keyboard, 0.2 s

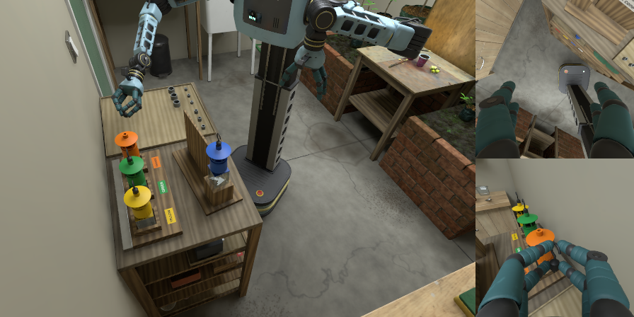R -381 669 829, -13 36 -93, -99 1 14, 3, tips 19 -9 130, 19 11 130, -19 13 130, -19 -14 131. L 238 508 791, 0 100 0, -84 0 54, 112, tips 19 66 131, 19 -66 131, -19 -66 131, -19 66 131. Base. Camera 1708, 4 74 68, 100 -5 0

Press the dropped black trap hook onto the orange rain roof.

R> d5 r18 s29 k6 e4 j2 x3
